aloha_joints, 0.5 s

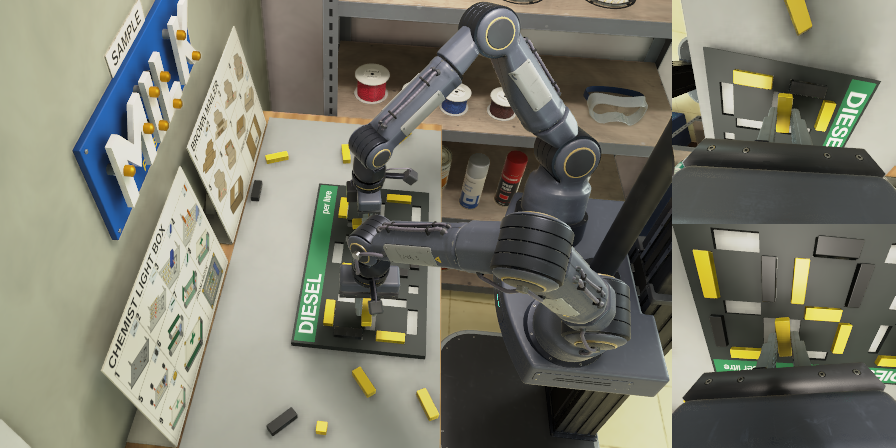R joints -15 41 8 93 -29 57 30, 480 -72 952, 0 0 -100, -16 99 0, 19. L joints -2 33 12 103 -33 54 -51, 459 158 949, 1 1 -100, 100 9 1, 19. Torso joints 536. Base. Camera 452 813 2008, 7 -63 -77, -99 -11 1
[-0.027, 0.572, 0.203, 1.790, -0.579, 0.943, -0.897, 0.17, -0.254, 0.716, 0.139, 1.628, -0.506, 0.999, 0.526, 0.17, 0.536, 0.000, 0.000, 0.000]

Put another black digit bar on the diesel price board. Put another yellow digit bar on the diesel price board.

[-0.026, 0.602, 0.207, 1.834, -0.612, 0.888, -0.928, 0.09, -0.296, 0.799, 0.093, 1.574, -0.488, 0.960, 0.686, 0.09, 0.536, 0.000, 0.000, 0.000]
